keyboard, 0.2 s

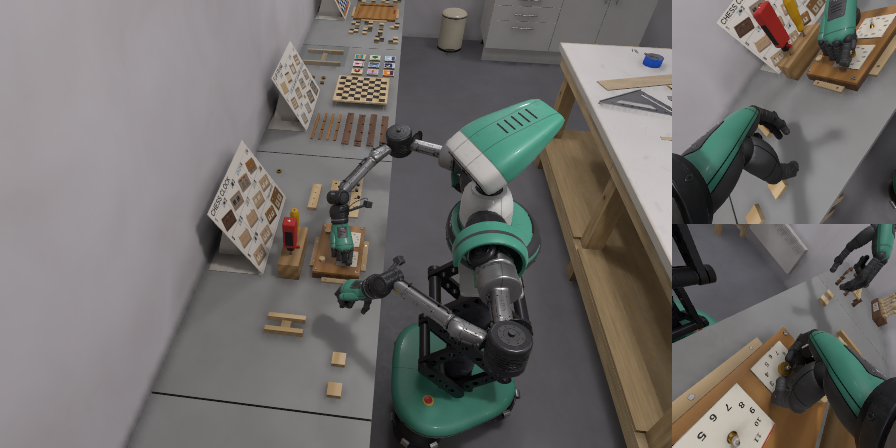R 41 1252 1172, -1 100 1, 16 2 -99, 14, tips 17 26 107, 17 68 107, 6 43 74, -10 40 66, -21 39 60. L 60 1161 899, 0 100 0, 84 0 -54, 44, tips 15 -17 124, 24 -77 125, 7 -77 125, -10 -40 66, -21 -39 59. Base. Camera 2155, 0 68 73, 100 -1 0

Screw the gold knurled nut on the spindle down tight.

R> s1 q24 L> x1
